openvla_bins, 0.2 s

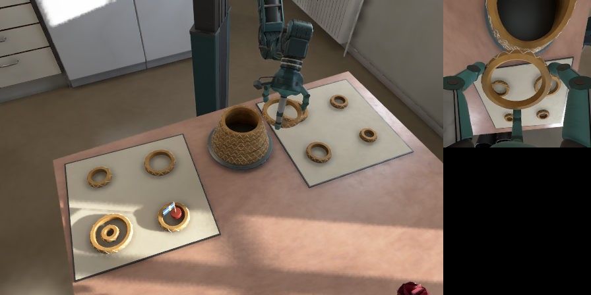R 192 -119 1106, 0 63 77, 30 -74 60, 121, tips 0 -69 153, 59 34 153, -60 35 153. Base. Camera 948, 0 -63 -78

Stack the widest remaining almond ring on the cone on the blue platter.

89 127 125 129 140 143 184 128 128 128 128 128 128 128 128 128 128 128 128
